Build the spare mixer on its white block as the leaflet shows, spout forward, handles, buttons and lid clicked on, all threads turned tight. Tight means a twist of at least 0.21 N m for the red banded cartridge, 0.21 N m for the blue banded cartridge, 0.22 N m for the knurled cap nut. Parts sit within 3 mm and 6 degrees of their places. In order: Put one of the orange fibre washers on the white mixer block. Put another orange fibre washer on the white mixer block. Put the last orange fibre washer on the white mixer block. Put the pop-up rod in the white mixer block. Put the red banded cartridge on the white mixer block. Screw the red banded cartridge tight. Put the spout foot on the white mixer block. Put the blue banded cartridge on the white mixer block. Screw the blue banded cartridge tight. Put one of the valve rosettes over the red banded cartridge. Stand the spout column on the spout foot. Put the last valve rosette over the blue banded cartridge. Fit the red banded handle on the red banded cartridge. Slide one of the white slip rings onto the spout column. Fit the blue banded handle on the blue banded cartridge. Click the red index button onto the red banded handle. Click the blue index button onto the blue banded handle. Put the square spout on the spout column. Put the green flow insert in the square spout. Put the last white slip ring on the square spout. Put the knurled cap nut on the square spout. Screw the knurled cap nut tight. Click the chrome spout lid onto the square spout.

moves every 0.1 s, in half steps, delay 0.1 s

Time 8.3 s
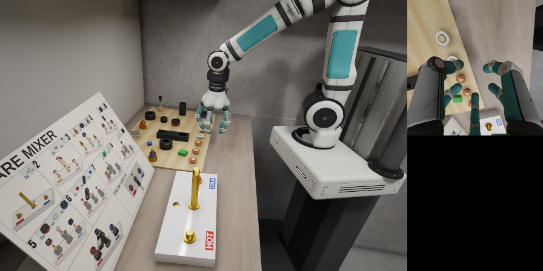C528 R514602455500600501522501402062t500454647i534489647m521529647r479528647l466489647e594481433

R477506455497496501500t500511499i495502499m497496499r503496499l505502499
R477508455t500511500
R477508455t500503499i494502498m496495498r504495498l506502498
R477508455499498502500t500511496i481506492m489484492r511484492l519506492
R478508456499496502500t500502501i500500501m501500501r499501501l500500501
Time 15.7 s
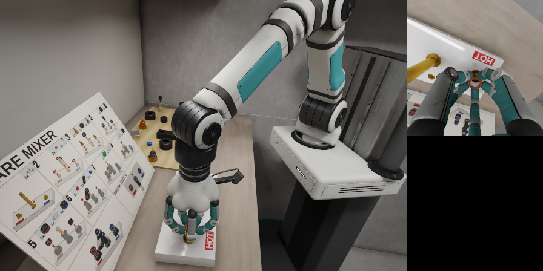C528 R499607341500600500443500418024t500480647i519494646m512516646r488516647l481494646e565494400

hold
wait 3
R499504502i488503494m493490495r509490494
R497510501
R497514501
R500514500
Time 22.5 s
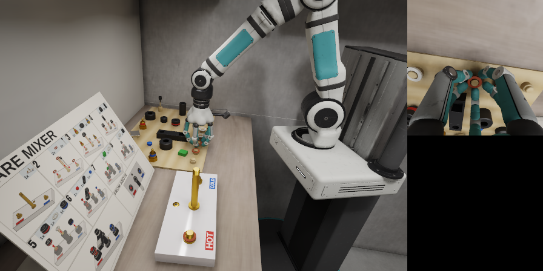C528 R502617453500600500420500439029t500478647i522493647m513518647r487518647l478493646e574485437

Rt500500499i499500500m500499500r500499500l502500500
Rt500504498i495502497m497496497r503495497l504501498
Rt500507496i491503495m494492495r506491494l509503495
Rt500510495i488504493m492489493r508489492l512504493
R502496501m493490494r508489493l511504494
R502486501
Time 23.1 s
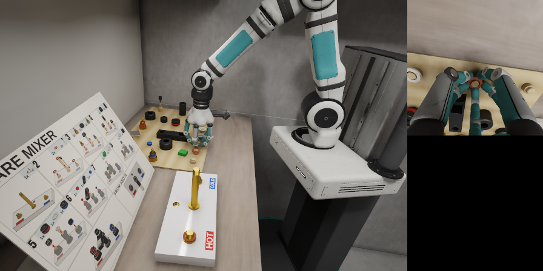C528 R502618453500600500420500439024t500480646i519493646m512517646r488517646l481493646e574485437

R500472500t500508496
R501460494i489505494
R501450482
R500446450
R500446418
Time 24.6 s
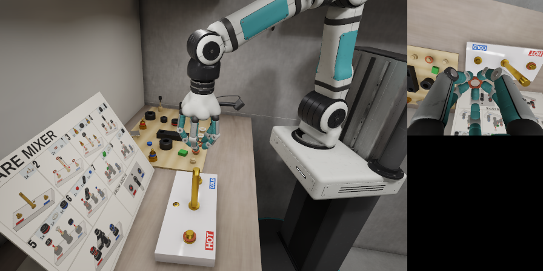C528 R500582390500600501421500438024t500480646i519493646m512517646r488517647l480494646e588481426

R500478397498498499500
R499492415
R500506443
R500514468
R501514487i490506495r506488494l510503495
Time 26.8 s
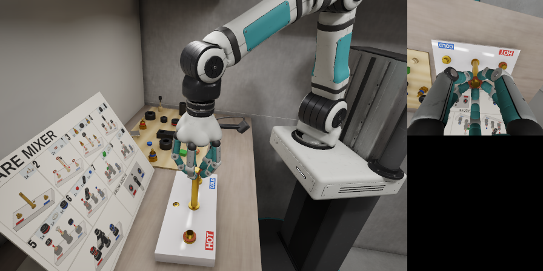C528 R500587366500600500422500438024t500480646i519494646m512517646r488517647l480494646e579484417

R502558501
R501560503
R501556503
R503550504
R504534502
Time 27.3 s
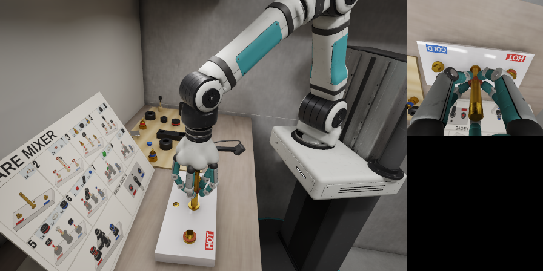C528 R500602366500600500422500438024t500480646i519494646m512517646r488516646l480494646e573487413

R502520501
R501508503
hold
hold
Ri488504494l510504495
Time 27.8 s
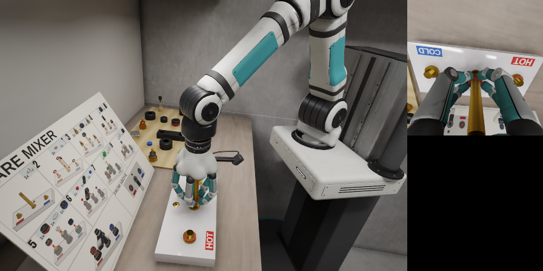C528 R500608366500600500422500438024t500480646i519494646m512517646r488517646l480494646e571488412

Rt500506497i491503495m495492495r506492495l507503496
Rt500502499i497501499m498497499r502497499l503501499
Rt500499500i500501500m500501500r499500500l499500500
Ri501500500r499500500
Rt500499500m500500499r499500500l499500500
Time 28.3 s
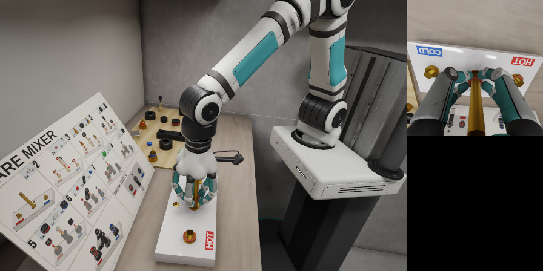C528 R500608366500600500422500438027t500479646i520493647m513518647r488518647l479494646e571488412

Ri501500500m501500500r500501500
Rt500497500i503499500m502502500r498502500l497499500
Rt500495500i506499499m504505500r497505499l495498500
Rt500495500i505499500m503504500
Ri503499500r498503500
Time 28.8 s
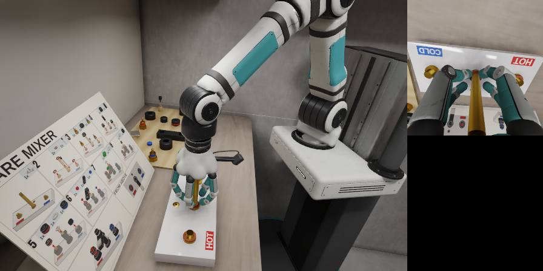C528 R500608366500600500422500438035t500475647i524492646m515521647r485521646l476492646e571488412

Rr499501500
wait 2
R502484501t500501500i499500500m499499500r500499500l501500500
R502468501t500504499i494502498m496495498r503495498l506502498
R504444502t500501500i499500500m499499500r500499500l501500500
R503424504t500502499i498501499m498498499r501498499l502501499
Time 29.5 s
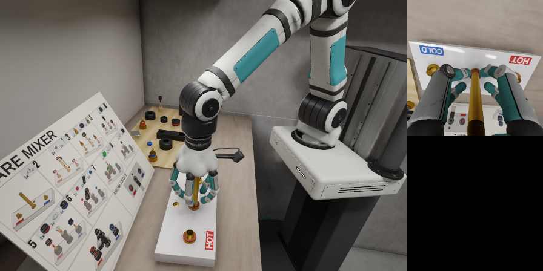C528 R500605366500600500422500438036t500474646i525492646m515521646r485521646l475492646e572487413

R501412503t500499501i502499501m501501501r499501501l498499501
R500412504
R500424516500502500500
R500440534500506500500
R500468566501512498500
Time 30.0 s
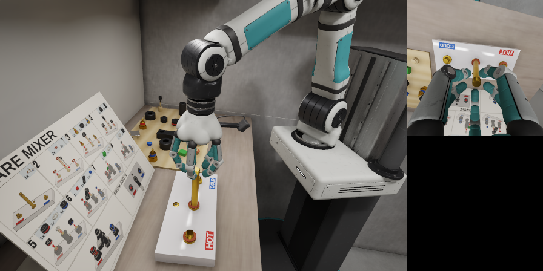C528 R500584367500600499422499438036t500474647i525492646m515521647r485521646l475492646e580484418

R499496598501518498500
R500524612500518500500
R502542613502516501500
R501552610502516501500
R501554610502514501500
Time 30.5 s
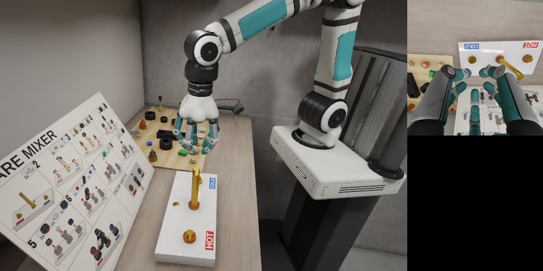C528 R499585391500600499414500450036t500474647i525492647m515521647r485521646l475492646e587482425

R502554613502514501500
R502554613502514501500
R501554610500514500500
R501552606500514500500
R502548592502512501500
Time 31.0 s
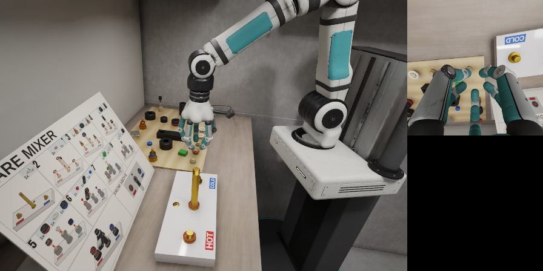C528 R499600421500600499408500462036t500474647i525492647m515521647r485521646l475492646e584482429

R502542574502510501500
R501534548502506501500
R499526527502504501500
R500518512
R503510504
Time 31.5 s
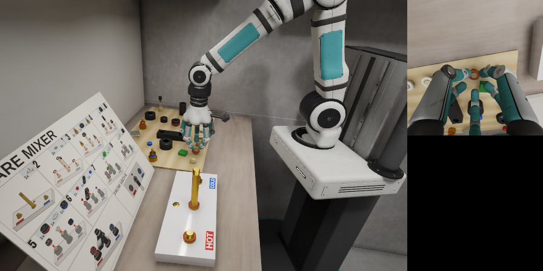C528 R499610438500600499405500469036t500474647i525492647m515521647r485521646l475492646e578483433

hold
hold
hold
hold
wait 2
R500510500
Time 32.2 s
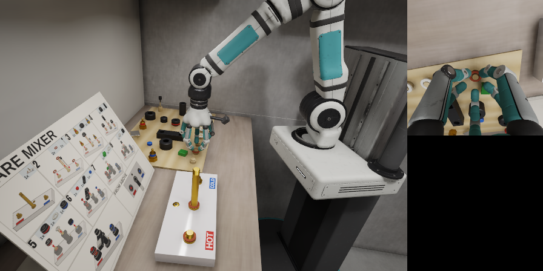C528 R499612438500600500405500470036t500474647i525492647m515521647r485521646l475492646e577484433

R500520500t500503500i499501500m499498500r501499500l501501500
R500526500t500506500i495502500m497496500r503496500l504502500
R502526501t500506500m497496500
R502516501t500506500i495501500m497495500r503496500l505501500
Rt500502500i495502500m499499500r501498500l505501500
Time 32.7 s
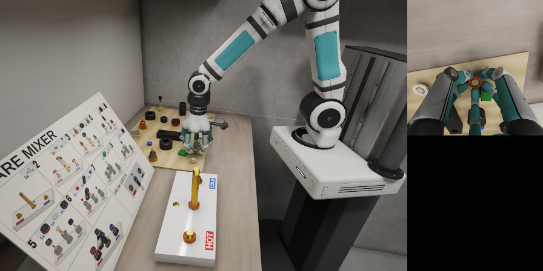C528 R499618438500600500405500470028t500479647i521493647m513518647r487518647l478493647e573485433

Rt500501499i495502500r500500499l501500500
Rt500504498i498501499m497497498r502498499l502501499
R502500501t500507497i494502497m494492496r505494497l507502497
Rt500510496i490503494m492489494r508489495l512503494
R502498501m492489494r508489494l512503494
R502486501
R502474501
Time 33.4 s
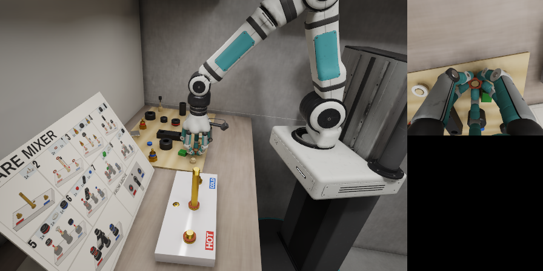C528 R499618438500600500405500470025t500481647i518494646m513516647r487517647l480494647e573485433

R502462496i490503495
R502456485
R504456452t500510495m491490493r509489493
R506462419501502498500i490503494l512503493
R507470396
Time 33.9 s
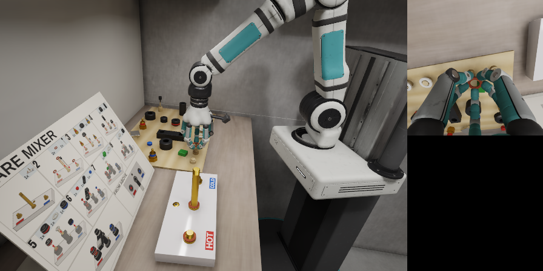C528 R499608433500600500405499470025t500481647i518494646m512516647r487517647l480494647e580483431

R505476387500502500500i489503494l513504493
R505482384
R505486387497502501500
R506498403
R506510423
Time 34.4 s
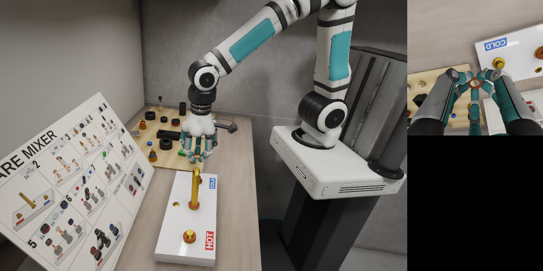C528 R501602403500600501404500472024t500481647i518494646m512516647r487517647l480494646e582482426

R504518452
R503520474
R500516491
R501508498i490503495m491490494l513502494
hold
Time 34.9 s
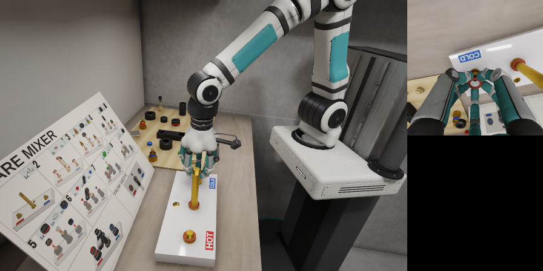C528 R502607390500600500404500472024t500481647i518494646m512516647r487517647l480494646e578484422

hold
hold
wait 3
R503506504
R503512504
R503516504m490490493l512504494
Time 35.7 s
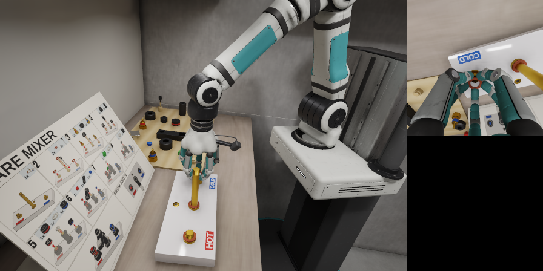C528 R502608390500600500404500472025t500481647i518494646m512516647r487517647l480493646e577484421

R501516503500502500500
R502516501
R502516501500500500500
R503510504
hold
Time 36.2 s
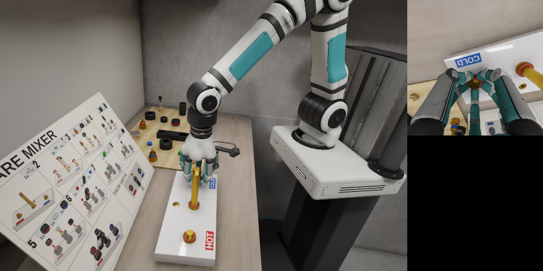C528 R502613390500600500404500472025t500481647i518494646m512517647r487517647l480494646e575485420

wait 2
Rt500508496i493502496m493492495r507491494l510503495
Rt500503499i497501499m498497499r503497499l503501499
Rt500499500i501500500m500501500r500501500l499500500
hold
Rt500499500m500501500r500500499
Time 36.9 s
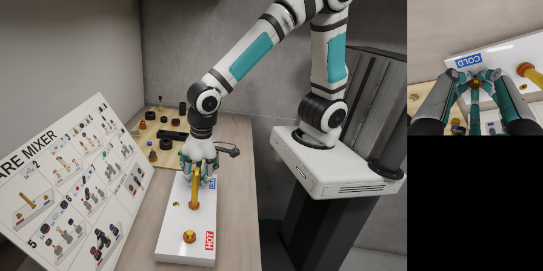C528 R502613390500600500404500472027t500480647i519494646m513517648r486518647l479494647e575485420

Rt500499500i501500500r499500500l499500500
Rt500497500i503499500m502502500r498502500l497499500
Rt500492499i507497499m504506499r496506499l494497499
Rt500494499i506498500m504506499r497505499l495498500
Rm502503499r499502500
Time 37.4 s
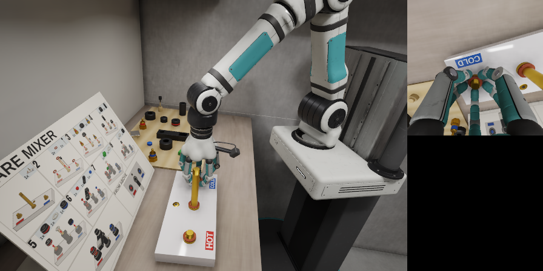C528 R502613390500600500404500472034t500476647i522493646m514520647r484520647l476493646e575485420

Rl500500501
Rm500499500r501499500l501500500
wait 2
R502486501t500503500i497501500m498498500r502497500l504501500
R500472504t500505500i496501500m497497500r503496500l505501500
R494458524500504500500t500505500i496501500m497496500
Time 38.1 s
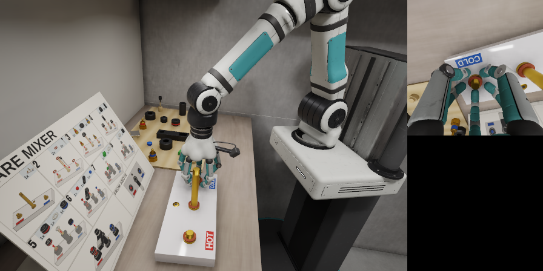C528 R502612390500600500404500472038t500473647i526492646m516522646r484522646l474492647e575485420

R485452549500510500500t500501499i498500499m499499499r501499499l502501499
R473458579500516500500t500504498i494502497m496495497r504495497l507502497
R466472602500520500500t500499500i501500500m501500500r500501500l500501500
R462484614500522500500t500503499i497501499m498497499r502497499l503501499
R460490617500524500500t500505498i494502497m496494497r504495497l506502497
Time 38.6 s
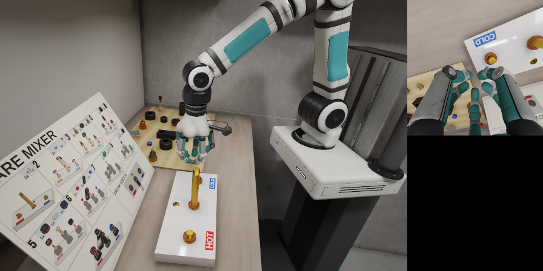C528 R496602406500600500401500483027t500478645i520493645m512517645r488517645l481494645e579483426

R460492617502524501500t500507497i490503495m494492495r506491495l510503495
R462492618502522501500t500505498r505493496
R462492618502522501500t500503499i496502498m497496498r503496498l504501498
R460490617502524501500t500494503i509497505m505507505r495507505l491497505
R461492616503524499500i509497505m505507505
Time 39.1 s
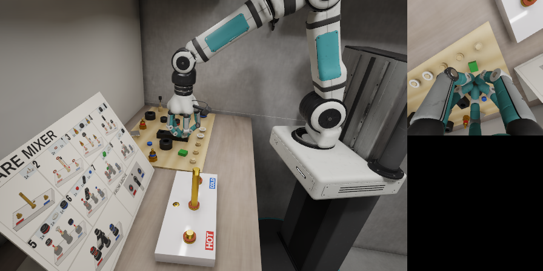C528 R485600437500600499400500504011t500485643i512496641m508510641r493510641l489496641e573485433

R461492616503522499500t500494503i508498504m505507504
R461492616502522501500i503499502m502503502
R461492616502524501500
R463492617502524501500
R461492616502522501500
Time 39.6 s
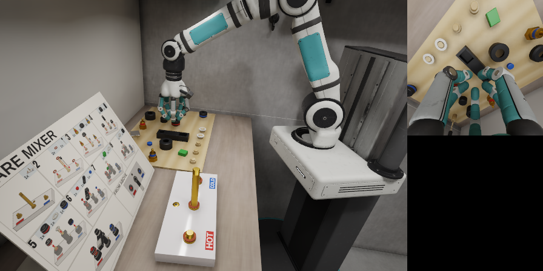C528 R474598468501600500403501526028t500478646i521493646m513518646r488517646l480493646e562490443

R461490616502522501500
R460490615502524501500
R461490613502524501500
R461490613502522501500
R461490613502522501500
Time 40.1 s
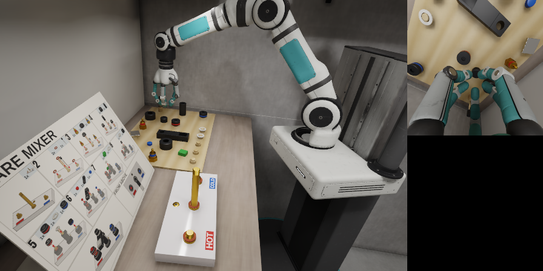C528 R463595500501600500411501546028t500478647i521493647m513518647r487517646l480493646e550501457

R462494609502522501500
R468498595501518503500
R474500577503516504500
R482502554503512504500
R489506533503506504500
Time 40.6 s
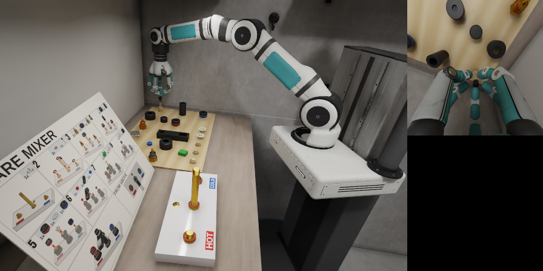C528 R453595527500600500422500562028t500478647i521493647m513518647r487517646l480493646e539521472

R496506516503502504500
R500504504
hold
hold
hold
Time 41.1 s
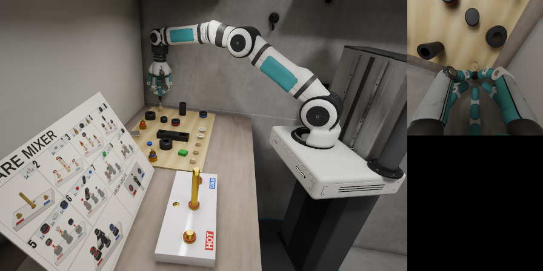C528 R451596532498600501423498564028t500478647i521493647m513518647r487517646l480493646e537525474

hold
hold
R502496496
hold
R502496496
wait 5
R504508497499500497500t500501500
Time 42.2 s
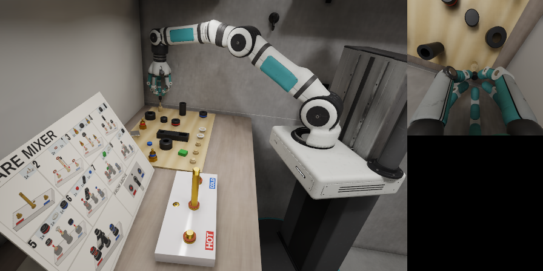C528 R451596532498600501423498564028t500478647i521493647m513518647r487517646l480493646e537525474

R504520497t500504499i495502498m497496498r503496498l504502498
R501528498499500497500t500501500i499500500m499499500r500499500l501500500
R503526499t500504500i496501500m498497500r502497500l503501500
R504516497t500504501i497501501m498498501l502501501
Ri496501500m497497500r502497500l503501500
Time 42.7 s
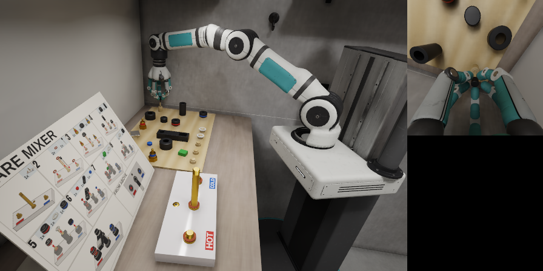C528 R452602531500600500423500564022t500481646i518494646m511516646r489515646l482494646e536528475

Rt500505500i495502500m497496500r502497500l504501500
Rt500506499i495502500m497496500r502497500l504501500
Rt500506499i495502500m497496500r503497500l504501500
Rt500500499i497501500m500499500r500501500l504502500
Rt500503498i496501498m498496497r502497498l503501498
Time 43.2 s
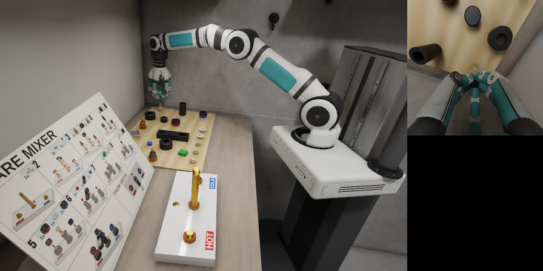C528 R452602531500600500423500564014t500487647i513496648m509513648r491513647l486495647e536527475

R503486499t500507496i491503494m494491494r506492495l508503495
R503472499t500511495i486504491m491487491r509487492l513504492
R504460497501500503500t500511494i485505490m490486490r509487491l514504491
R506456494503500504500
R507460483m491487491
R509470466500500500500
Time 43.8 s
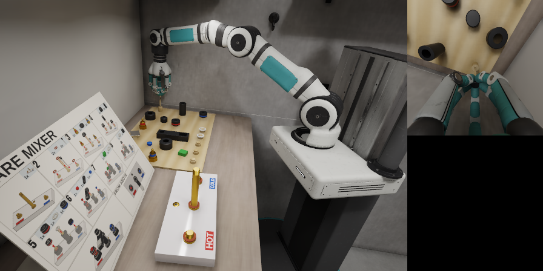C528 R452595531499600501423498564011t500488646i512496646m508511646r491512646l487496646e537524474

R517482436496500498500l513505492
R523488408497500496500
R530492388
R533496381
R535498378
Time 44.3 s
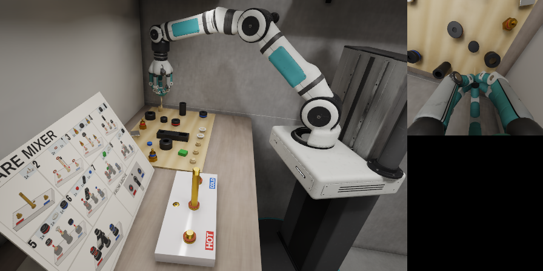C528 R457591512500600501423500564011t500488646i512496646m508511646r491512646l487496646e544509463

R535496378
R535494378
R533492379498502499500
R533492379
R530490379
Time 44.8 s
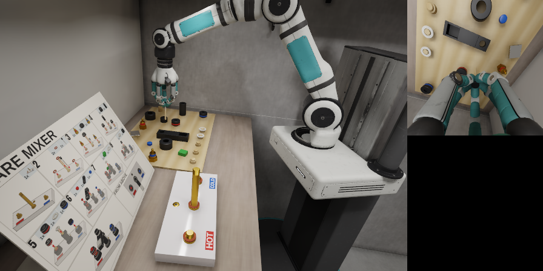C528 R466591479500600501424500565011t500488646i512496646m508511646r491512646l487496646e556494447

R530488379
R528488378
R526488378
R524488378
R524488378
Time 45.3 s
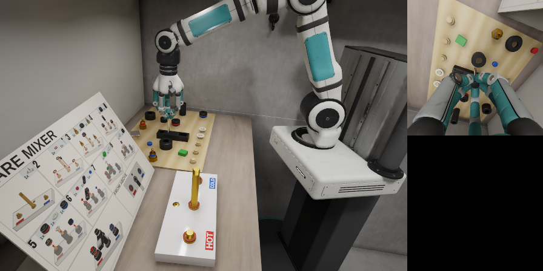C528 R473588446500600501424500565011t500488646i512496646m508511646r491512646l487496646e567487435

R524488378
R523488380
R521488379
R521488379
R521486379
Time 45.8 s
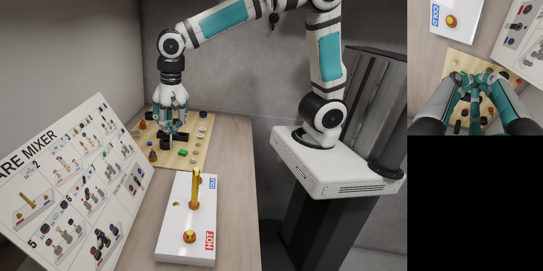C528 R479585413500600501424500565011t500488646i512496646m508511646r491512646l487496646e573485427

R523484380
R523484380
R524488383
R523492392
R519500417
